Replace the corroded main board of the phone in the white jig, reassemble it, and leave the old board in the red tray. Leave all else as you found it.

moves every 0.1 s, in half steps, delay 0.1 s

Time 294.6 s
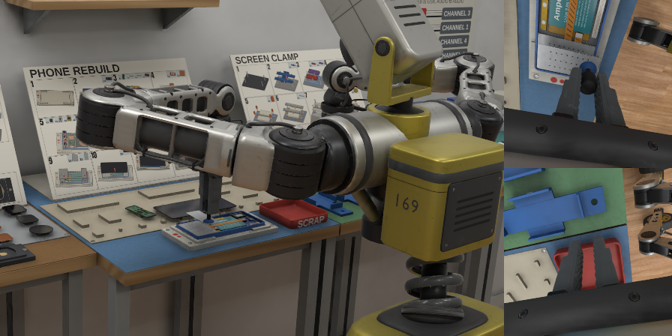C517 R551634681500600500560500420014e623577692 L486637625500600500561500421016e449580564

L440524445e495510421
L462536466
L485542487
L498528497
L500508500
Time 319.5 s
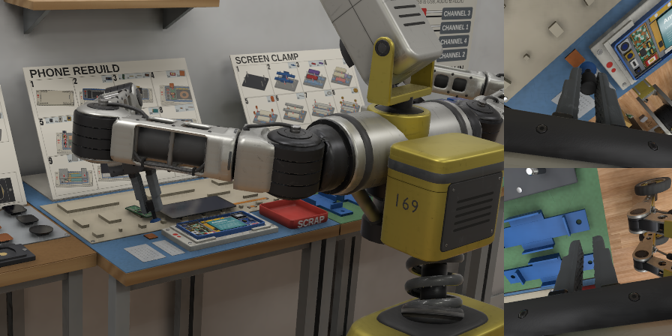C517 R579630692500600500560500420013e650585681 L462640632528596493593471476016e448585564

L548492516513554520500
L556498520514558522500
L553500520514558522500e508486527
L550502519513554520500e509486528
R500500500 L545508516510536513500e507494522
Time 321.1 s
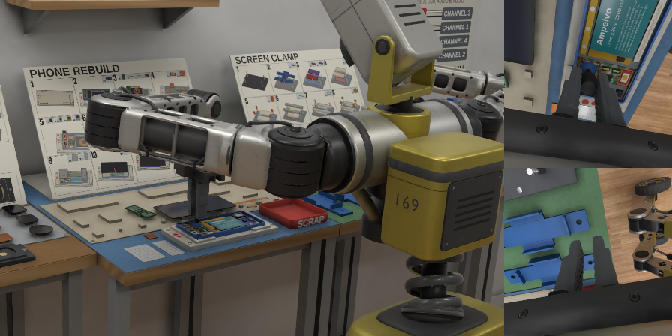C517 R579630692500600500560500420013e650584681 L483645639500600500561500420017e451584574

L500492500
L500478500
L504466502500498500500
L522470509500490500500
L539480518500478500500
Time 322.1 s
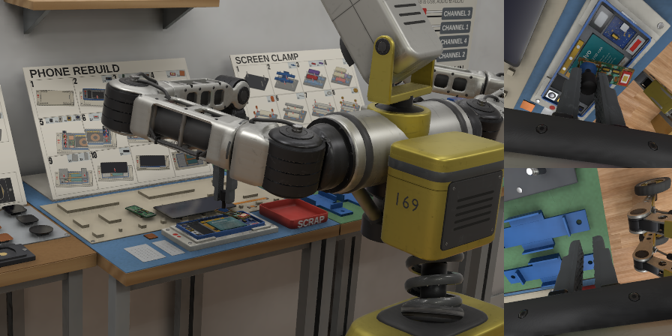C517 R579630692500600500560500420013e650584681 L497638646500600500588501452016e457579586

L564500531500438500500e539488551
L564500531502438499500
L565500528502438499500
L565500528502438499500
L564500531502438499500
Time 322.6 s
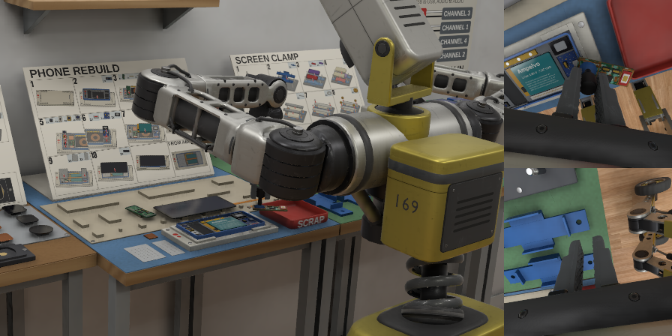C517 R579630692500600500560500420013e650585681 L515638654499600500600501510016e468577600

L560500529502438499500
L552506525500440500500
L539516518500460500500e535498526
L524526512502482499500
L509518505502494499500
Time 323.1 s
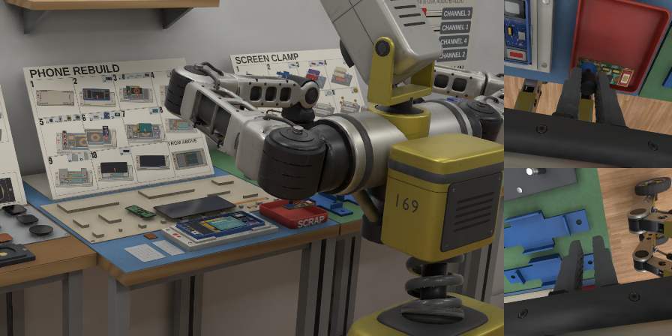C517 R579630692500600500560500420013e650584681 L531640661499600500581501559016e480577611

L503506500
hold
hold
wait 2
L500510500502500503500
L500520500504500505500
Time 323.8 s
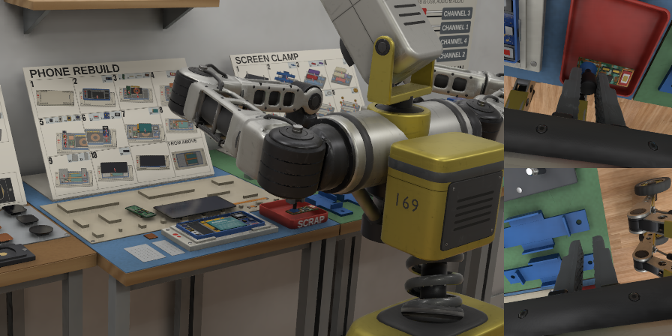C517 R579630692500600500560500420013e650584681 L532642662500600501579500561016e481578611

L500522500504500505500
L500520500504500505500
L500518500
L501514502498500501500
L501512502490500510500
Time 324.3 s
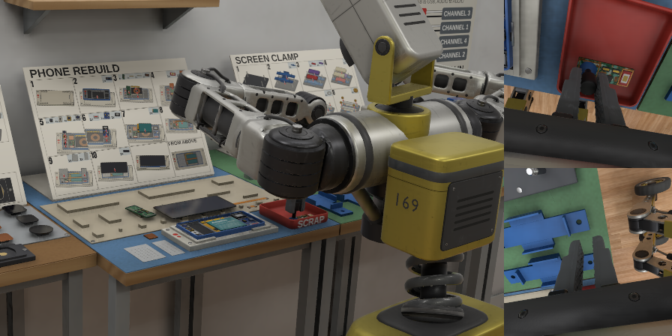C517 R579630692500600500560500420013e650584681 L532647662496600504579501561016e482579612

L502514503483500521500
L504514505481500525500
L504512505481500525500
L502502503488500517500
L500490500
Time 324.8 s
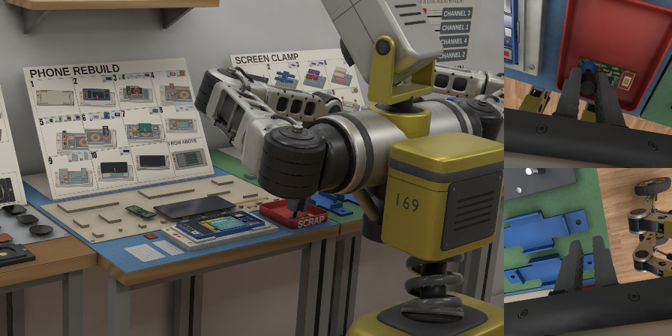C517 R579630691500600500560500420013e650584681 L533647663479597490577523559017e495579618

L499490498
hold
L500498500
hold
L500496500
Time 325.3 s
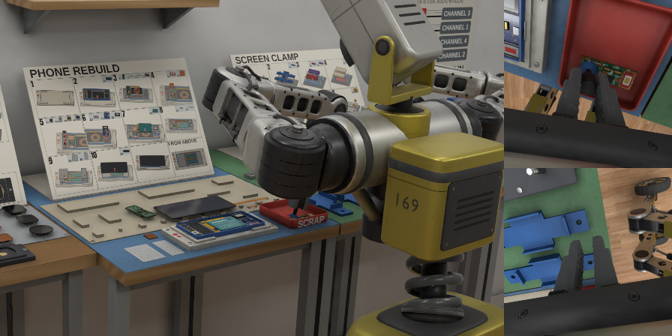C517 R579630692500600500560500420013e650584681 L533645663476597489577526559017e496578619

L497480500
L487462500500504500500
L454464500499520496500e463476481
L420478501497538492500e436482466
L403490501497548490500e426492459
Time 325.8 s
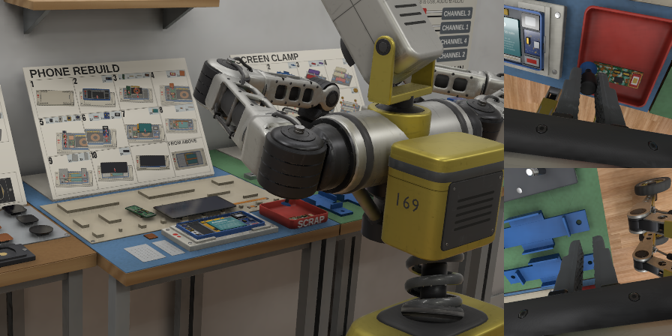C517 R579630692500600500560500420013e650584681 L526639663477597491583524550017e492575616

L397496501497550490500
L396500499495550491500
L397502501495550491500
L397500501498550491500
L396500499498550491500
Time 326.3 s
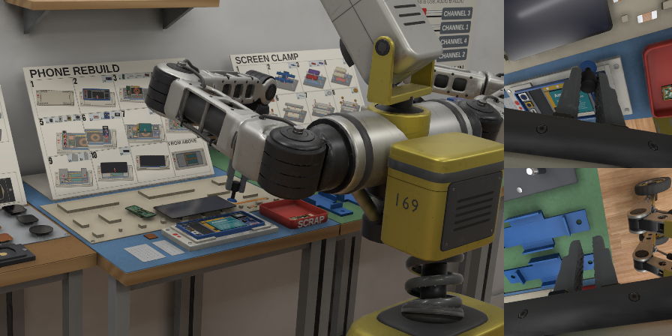C517 R579630692500600500560500420013e650584681 L497638663485599497599516505016e472575604

L397500501498550491500e460510458
L397500501498550491500e469508466
L398500498497550492500e475510471
L398500498495550491500e483514478
L399500500497550490500e489516486
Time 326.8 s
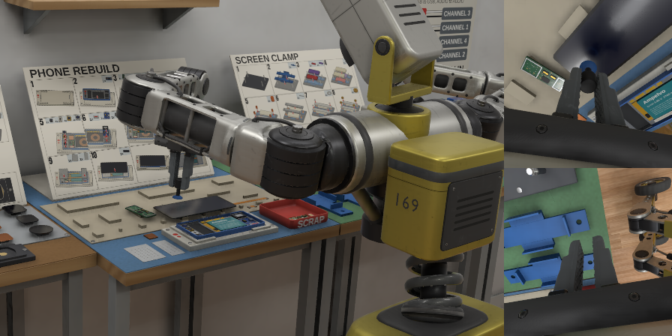C517 R579630692500600500560500420013e650584681 L468638663493600500591506458016e461579593

L406502499498548491500e496514498
L428514498499536496500
L452520499499520498500
L476514501500510500500
hold
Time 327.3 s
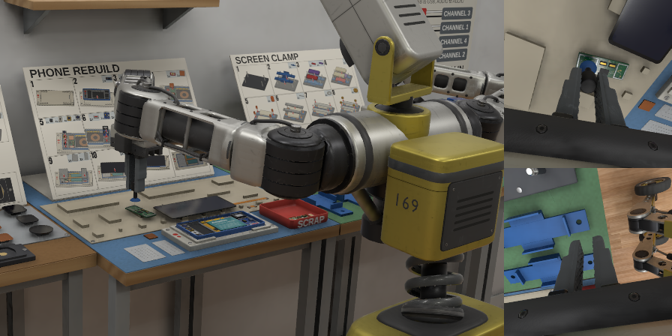C517 R579630692500600500560500420013e650584681 L448641663500600499573500432016e460583592

hold
hold
L502512499
L503524498499500498500
L502528499
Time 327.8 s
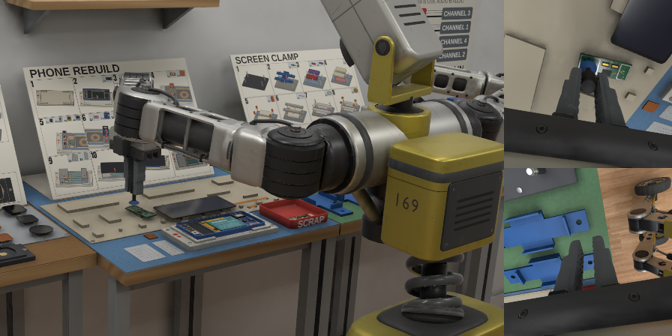C517 R579630692500600500560500420013e650584681 L448643663500600500572500431016e460584592

L501522502
L501504502
L502490499
L512468493
L527450482500502500500
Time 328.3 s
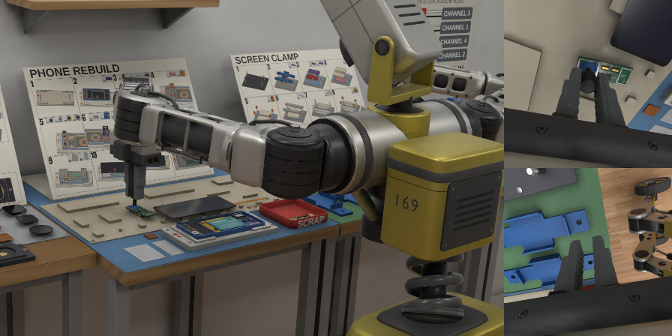C517 R579630692500600500560500420013e650584681 L449644663500600499572499431016e460585592

L552464463500508500500e477472460
L574486448500512500500e473478448
L585496443499512498500
L586498441499510498500
L585500443499512498500
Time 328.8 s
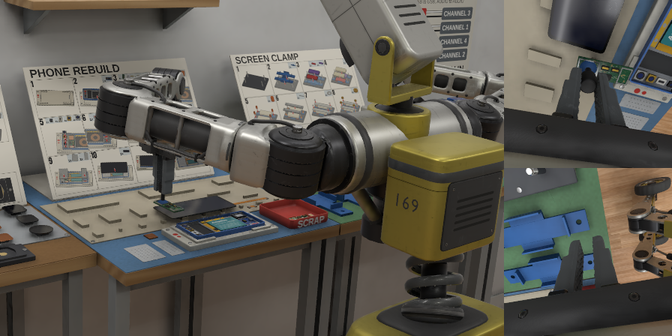C517 R579630692500600500560500420013e650584681 L466637650500600500566500425016e454580581

L579504445499512498500e491494475
L560516459499508498500e494496482
L539526475499504498500e497506492
L517518489e498508497
L505506496
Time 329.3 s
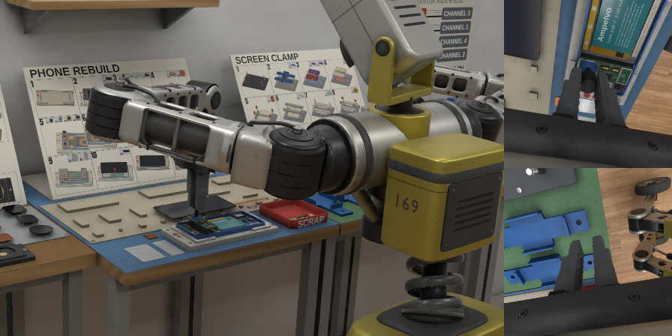C517 R579630692500600500560500420013e650585681 L483641639500600500561500420016e452579575

hold
hold
L498510501
L500520500
L500522500
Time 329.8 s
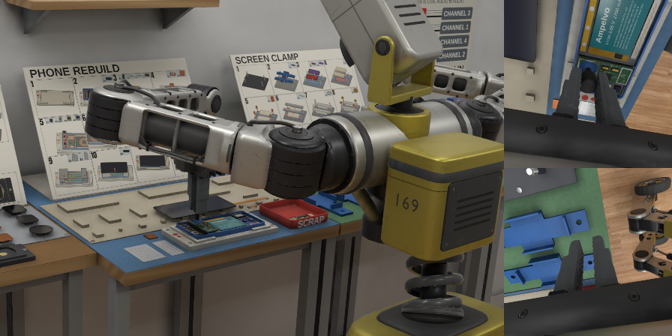C517 R579630692500600500560500420013e650584681 L483642639500600500561500420016e451580575

L500516500504500502500
L500512497512500509500
L502512496519500515500
L504514495525500519500
L504512495525500519500
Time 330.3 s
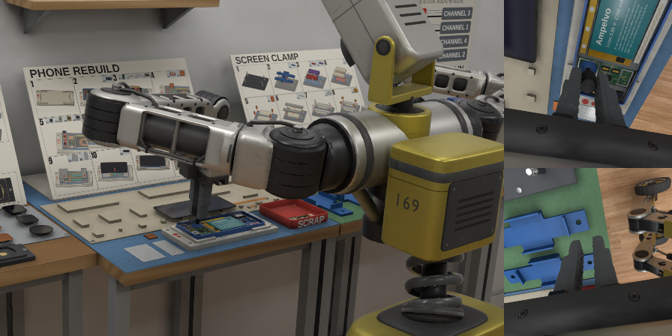C517 R579630691500600500560500420013e650584681 L483644639492599510560513421017e451581572

L502502496516500511500
L502490499
L500488500
hold
L500498500
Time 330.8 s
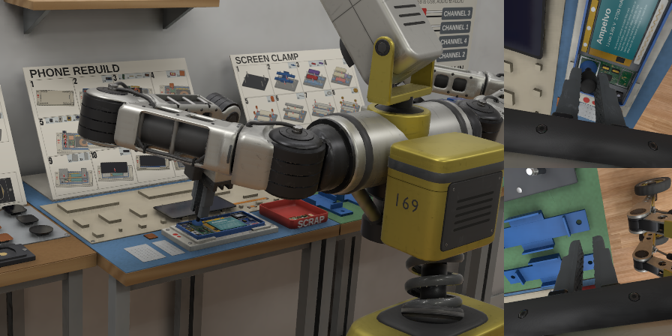C517 R579630692500600500560500420013e650584681 L484642638485597520559524423017e450580569

hold
L500496500
L493484498
L484472495499496498500
L471476492494476492500
L459488486492454486500e498492484
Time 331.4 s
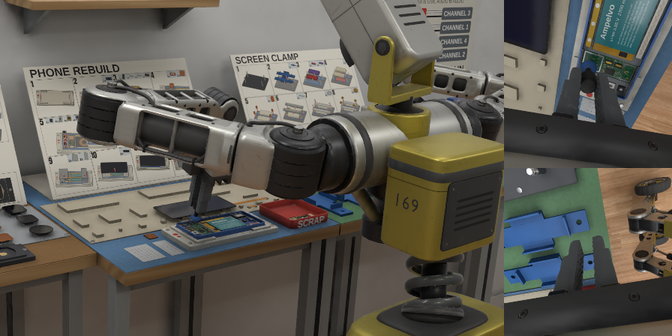C517 R579630692500600500560500420013e650584681 L482639637486597519560524424017e450579567

L449496483489444483500
L444500483489442483500
L447502483489442483500
L452506484489446486500
L463514488493464490500
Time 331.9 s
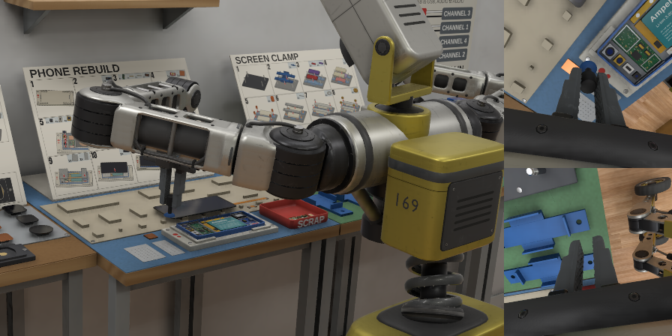C517 R579630692500600500560500420013e650584681 L468637633495600504592506462017e448579562

L475522494496482495500
L488518497
hold
hold
L500498500500500500500
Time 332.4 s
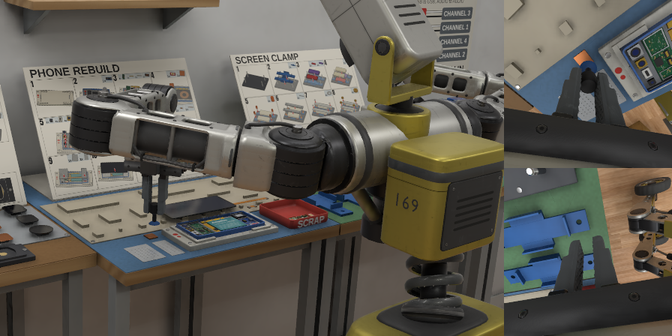C517 R579630692500600500560500420013e650584681 L462641631500600500598500479017e448581561

L498500501
L498510501
L500522500
L499526498
L500526500e500502500
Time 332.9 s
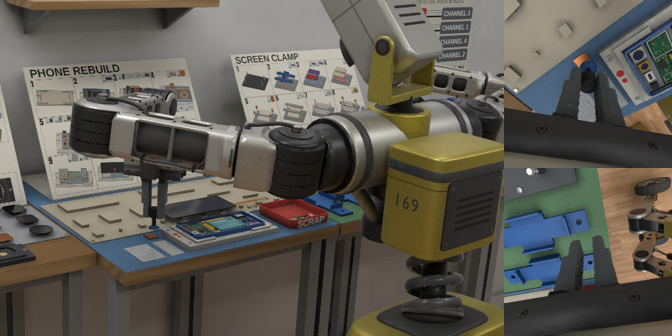C517 R579630692500600500560500420013e650584681 L462644631500600500598500479017e448582561

L500524500502500499500
L500518500
L500502500
L500488500
L503464500
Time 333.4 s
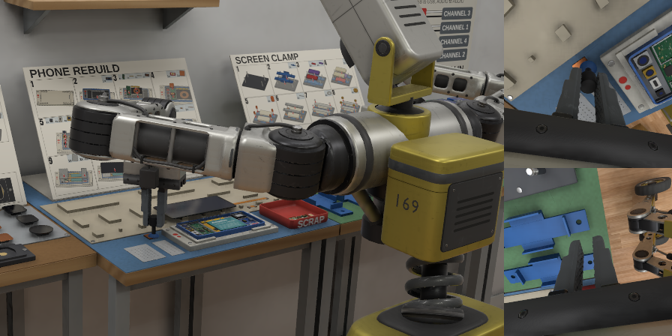C517 R579630692500600500560500420013e650585681 L462647631500600500598500479017e448583561

L514446505
L541456514
L568472523
L579488528498502501500
L576500527e515490552
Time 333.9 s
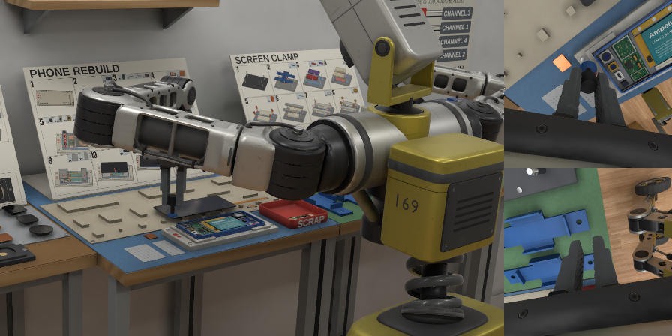C517 R579630692500600500560500420013e650585681 L473637635500600500598500479017e449579565

L557516519e511498537
L534524512e506504521
L514518505e502508509
Le500506503
hold
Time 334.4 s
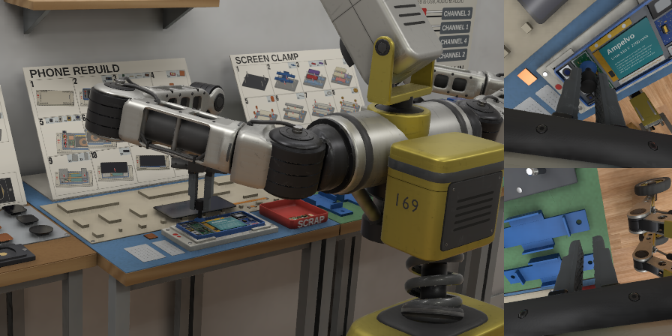C517 R579630692500600500560500420013e650584681 L484641639500600500598500479017e452579575

L500500500
L500498500
L492488496
L480478493
L456482486
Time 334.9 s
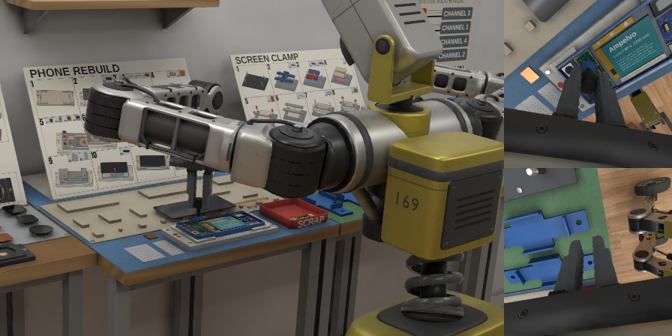C517 R579630692500600500560500420013e650584681 L483639638500600500598500479017e451579574

L433492478
L424500473
L426504473502500499500
L445516481e494506469
L468524492
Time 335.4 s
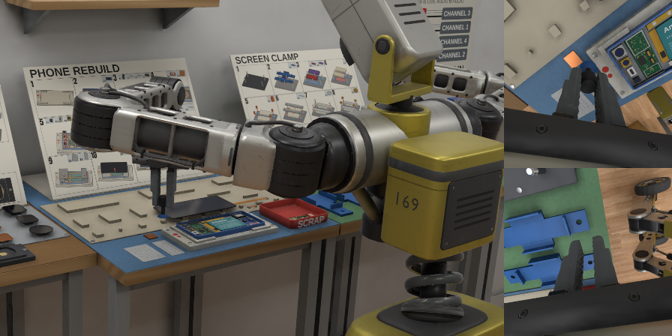C517 R579630692500600500560500420013e650584681 L465638632501600501598499479017e448580562

L488516497
hold
hold
hold
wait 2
L500510500
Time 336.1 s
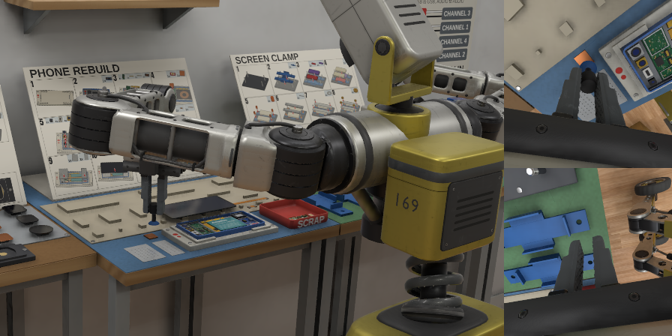C517 R579630692500600500560500420013e650584681 L462641631501600501598500479017e448581560

L500522500498500501500
L500526500
L500526500
L499526498
L500520500
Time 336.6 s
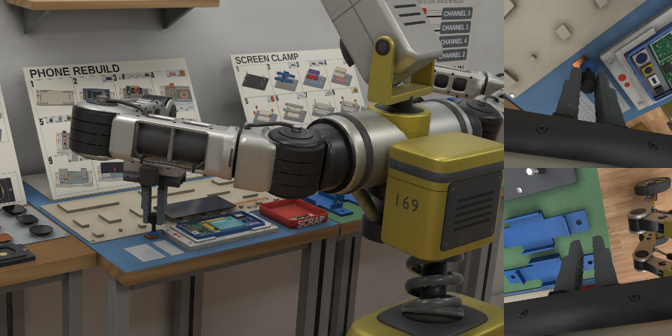C517 R579630692500600500560500420013e650584681 L462647631500600500598500478017e448583561

L500504500
L500490500
L504466502
L514446505
L541454514e507472522
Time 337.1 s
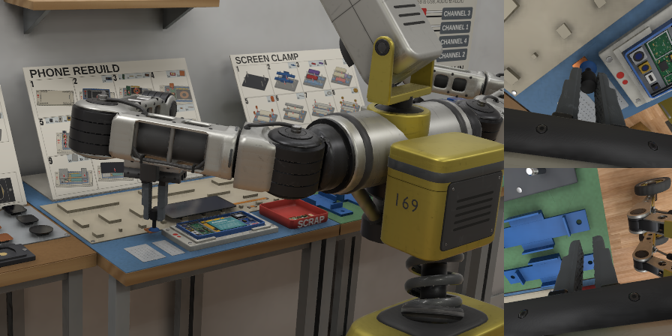C517 R579630692500600500560500420013e650584681 L463643632500600500598500479017e448583561

L568472523
L579488528
L576500527500502500500
L557516519
L533524510
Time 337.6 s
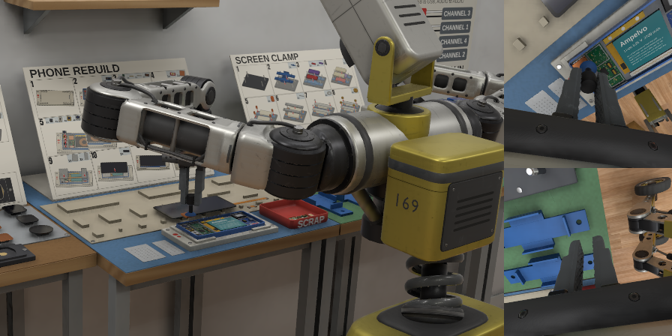C517 R579630692500600500560500420013e650584681 L481638638499600500597501478017e451578571

L514518505
hold
hold
hold
L500506500
L500514500499502498500
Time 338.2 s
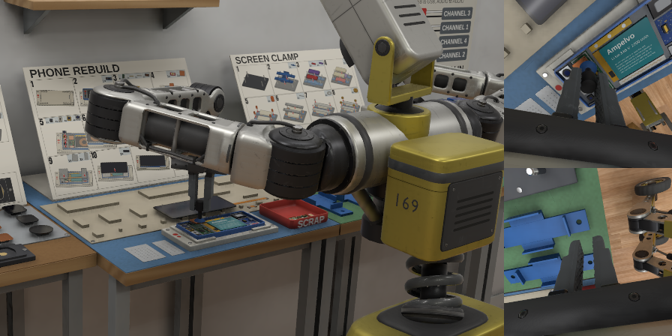C517 R579630692500600500560500420013e650584681 L484641639500600500597500478017e452580575

L500516500
L500514500500500497500
L497510500499500486500
L494512502494500469500
L491514502491500462500e495522491
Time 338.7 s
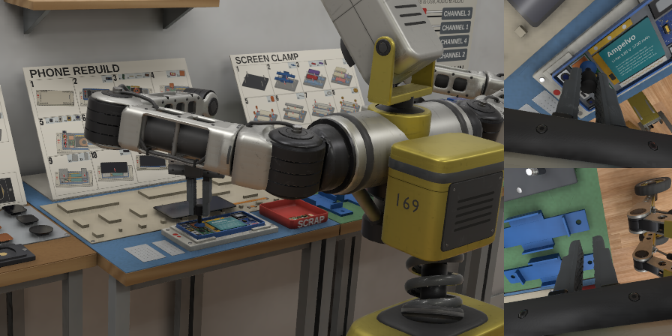C517 R579630691500600500560500420013e650584681 L484643639508600499597492477017e451582574

L491516502491500462500
L493518500495500476500
L497516500
L499498498
L500476500
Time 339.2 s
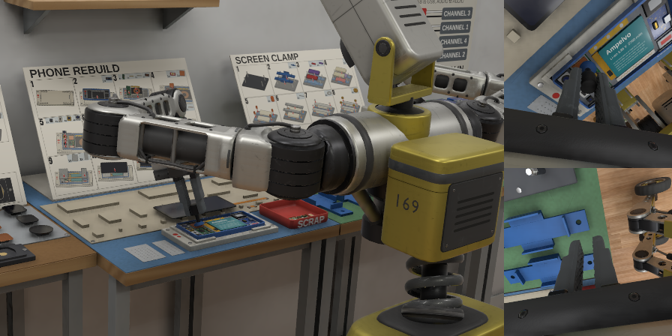C517 R579630691500600500560500420013e650585681 L482643639530595494593470478017e450586573

L500474500
L500488500499500498500
L500498500
hold
hold
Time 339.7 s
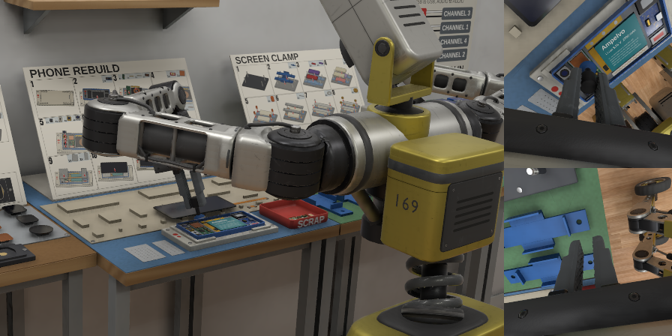C517 R579630692500600500560500420013e650585681 L482640639530595493593469478017e450585572

hold
R487504493502500499523 L485492487501504502500
R471508482502500496500e469484519 L467482470504510505500
R451512469505500494500 L445482451506526511500
R437516460507500492500 L428488436509540515500
R430520455505500491500 L421490430511544517500
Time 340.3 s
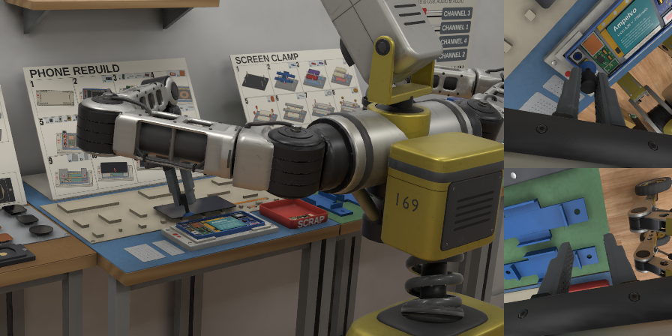C517 R573632688503600502560500420036e643582685 L475637633525597493591474468017e449583566

R426520453507500492500 L417490428509546518500e493490419
R423520453507500492500 L418488429510546520500
R423520453507500492500e383486519 L422488431511544517500
R423520453507500492500e383488509 L431490440509538515500
R425518454507500492500e383496499 L446492453507530512500
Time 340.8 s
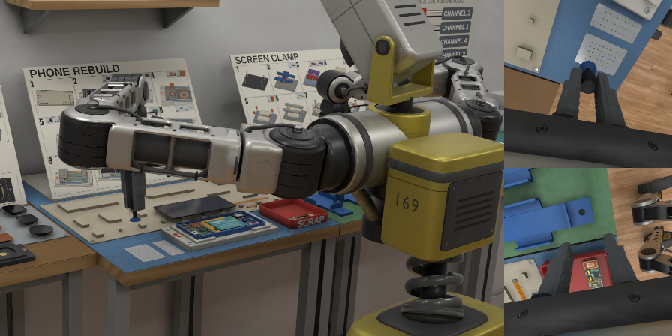C517 R552637675512599509560500420036e614578694 L453634614506600497571494430017e447582543

R427520455507500492500e386502489 L472496476503518508500
R433522458507498492500e394500480 L491498495
R452528471504498495500e427508483 L500500500
R472530484502500499500
R488520491
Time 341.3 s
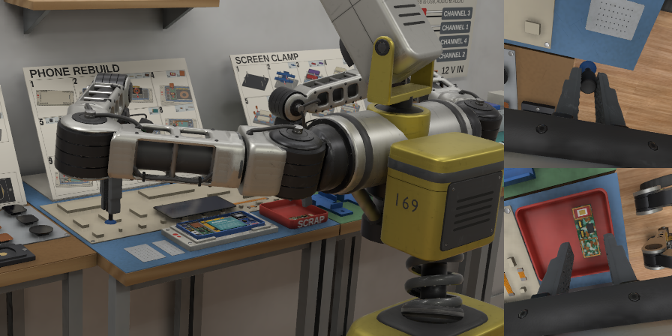C517 R534644664519597515561500421036e585578691 L445633607500600500560500420017e448583535

hold
hold
hold
R498508501514500482497
R498518501529500462500
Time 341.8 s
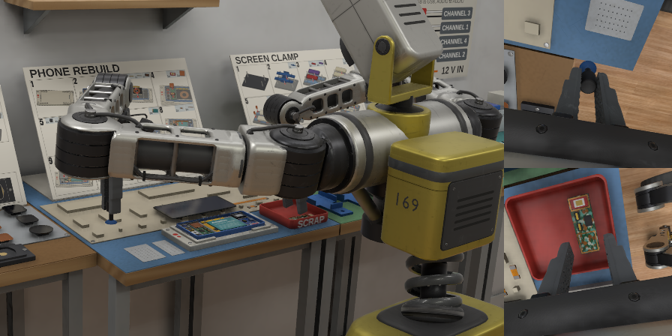C517 R532646663519597515561500420036e583580690 L445633607500600500561500420017e448582535

R497520500534500456500e396490444
R499516498530500460500e406478436
R497512500519500475500e443482455
R498508501507498492487e477490480
R501504502e498494497
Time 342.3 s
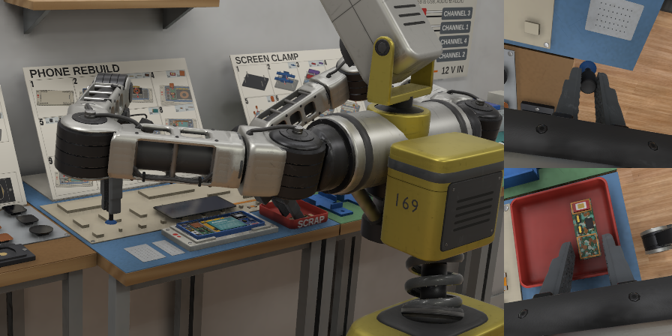C517 R532651663549579537561500420033e560577677 L445633607500600500561500420017e448583535

R502504499e500498500
hold
R500502500497500502493
R501492502490500513504
R501480502479502526500
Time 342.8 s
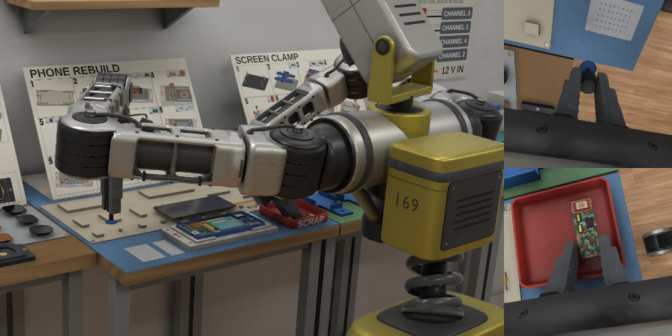C517 R532651663549579537561500421025e560576677 L445633607500600500561500420017e448582535

R496468505472506539500
R490462510465510547500
R482462516463518554500
R476466521462524559500
R474472522463526564500
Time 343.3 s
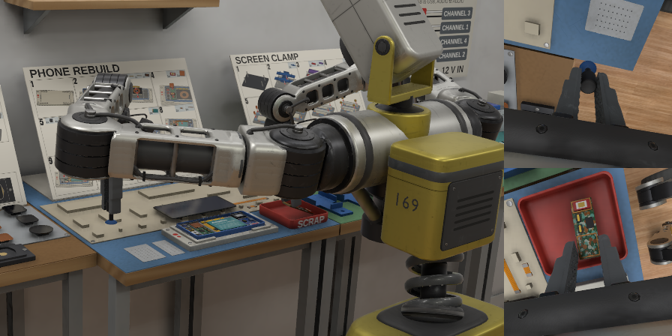C517 R530643665515598511554501416025e585572690 L445633607500600500561500420017e448583535

R475476524466528564500
R483482523470526563500
R492488519475522562500e621544493
R501494514479518559500e615540482
R507496510483512553500
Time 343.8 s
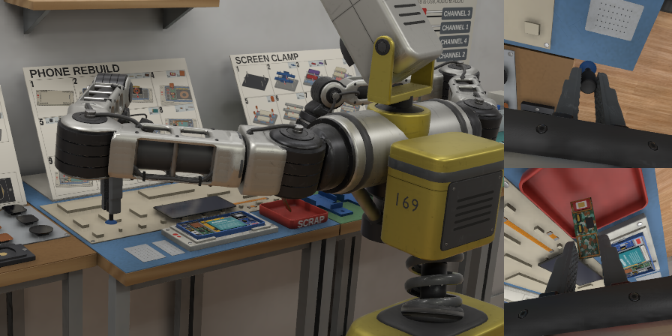C517 R524637671455588485532500405025e620583693 L445633607500600500561500420017e448583535

R513498507487506548500
R515500506489502541500
R515500503490500536500
R515502503492500532500
R515504503490500530500
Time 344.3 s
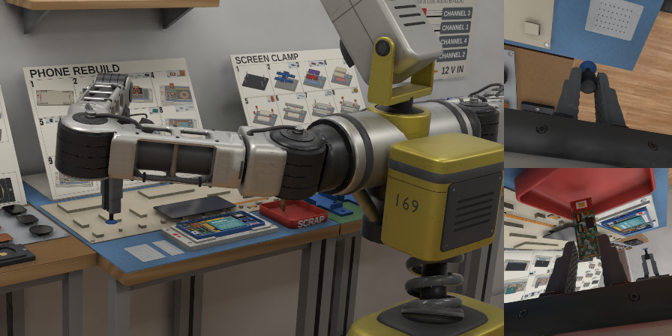C517 R528636673422558478526500404025e642592686 L445633607500600500561500420017e448583535

R514504505492500529500
R508502507496500518500
hold
R499500498
hold
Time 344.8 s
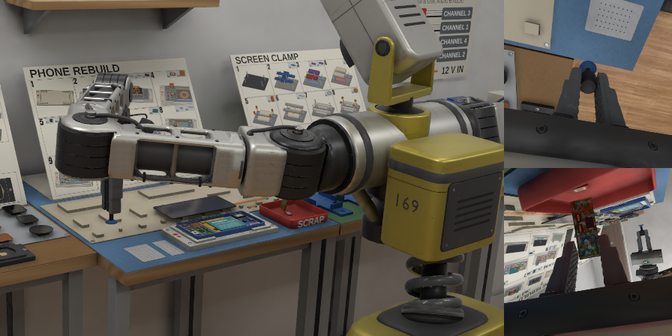C517 R531637675412540476526500403025e649596681 L445633607500600500561500420017e448583535

hold
hold
R494498495505498486500
R487496493508498471500
R481496492511500461500
R474498492514500446500e419454542 Le500500500
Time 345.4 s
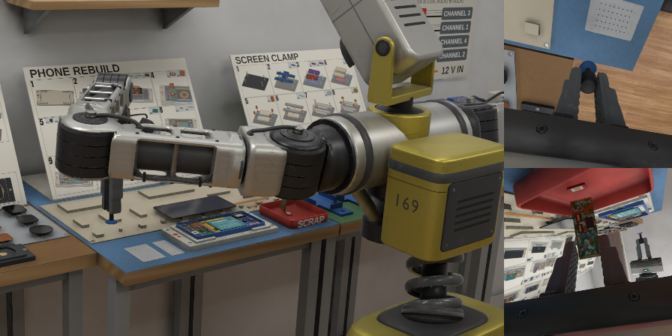C517 R529636673417550476527500404025e645594684 L445633607500600500561500420017e448583535

R474500492520498434500e387440546
R483504491525492428500e368438538
R498508484527482426500e360438522
R511512479528476428500
R521520474532472430500
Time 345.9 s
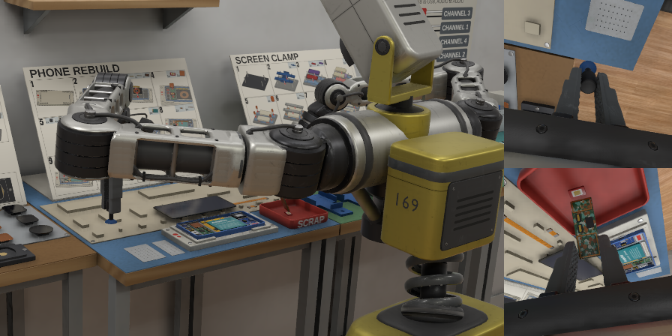C517 R524637670463592487535501406025e615578694 L445632607500600500561500420017e448583535

R526526472536470432500
R528532474537474434500
R524538479540478437500
R516540485539484442500
R507540490535492453500
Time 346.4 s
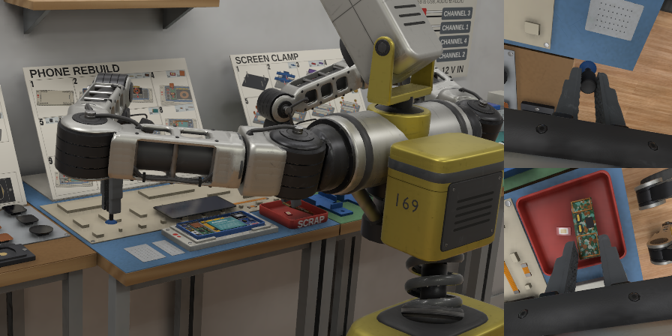C517 R531645664527595519557500418025e576570686 L445633607500600500561500420017e448583535

R501532494527496466510
R500516497513498485508
hold
hold
hold
